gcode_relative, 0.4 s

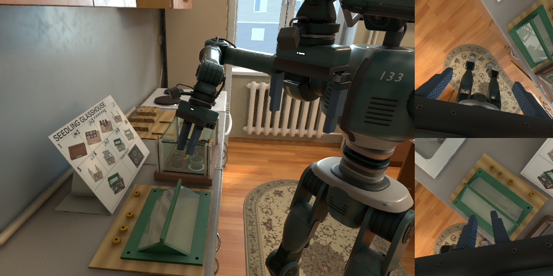R 486 -236 253, 41 8 -91, 21 -98 1, 26. L 414 53 430, 0 0 -100, 0 -100 0, 110. Base. Camera 811 344 596, -51 -75 -42, -83 55 2

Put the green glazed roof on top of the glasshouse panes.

M100 (base) 53.0 47.4 -4.0
